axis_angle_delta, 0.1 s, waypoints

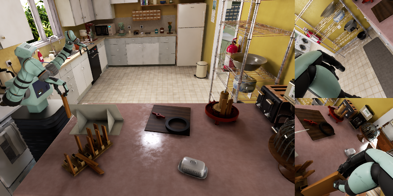R 553 -440 447, 0 0 -100, 100 10 0, 6, tips 13 31 104, 20 49 105, 6 49 105. L 358 349 456, 0 0 -100, -96 -29 0, 39, tips 13 -4 105, 13 -75 105, 5 -36 62. Base. Camera 1109 -1232 879, -10 86 -50, 100 8 -5

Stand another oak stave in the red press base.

right position: 0.0 0.1 0.0; rotation: -0.65 -0.31 0.70 0.2; gripper: 0.0; thumb: 0.2 1.4 -0.5; index: -0.2 -0.7 -0.3; middle: -0.1 -0.6 -0.2
left position: 0.0 0.1 0.0; rotation: -0.31 -0.94 0.16 0.1; gripper: 4.0; thumb: 0.0 0.0 0.0; index: 0.0 0.0 0.0; middle: 0.0 0.0 0.0
base: -0.3 13.6 -0.1
